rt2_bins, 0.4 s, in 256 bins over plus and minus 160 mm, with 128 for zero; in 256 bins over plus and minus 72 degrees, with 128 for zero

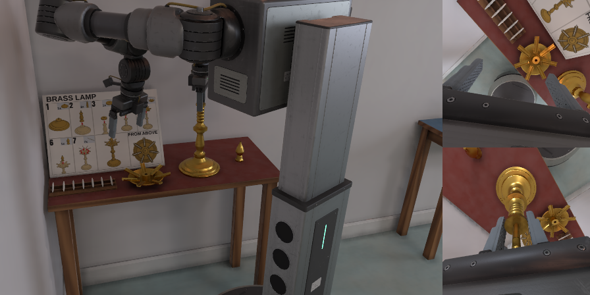R 447 -71 956, 0 0 -100, -64 77 0, 35. L 456 235 943, 24 4 -97, 22 -98 2, 110. Base. Camera -706 910 1496, 66 -62 -42, -67 -74 4

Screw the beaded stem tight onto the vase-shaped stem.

0 128 129 128 128 128 128 148 128 128 128 128 128 128 0 128 128 128
